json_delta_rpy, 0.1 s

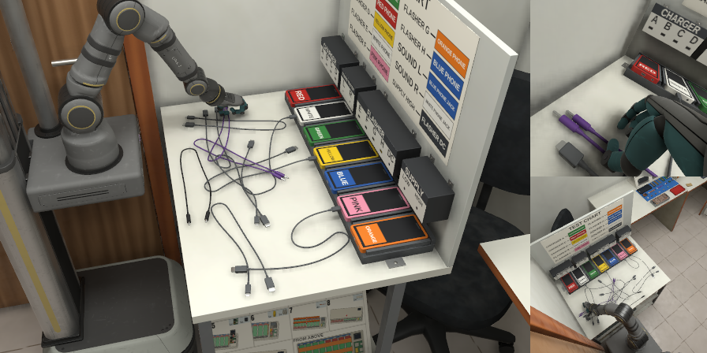R 459 177 800, 1 33 -95, 100 -3 0, 10, tips 14 24 90, 15 55 91, 5 37 62. Base. Camera 255 -1231 1760, 16 74 -65, 98 -22 -1

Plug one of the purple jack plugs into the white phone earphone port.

{"arm": {"position": {"x": 1.3, "y": 2.4, "z": -0.1}}}
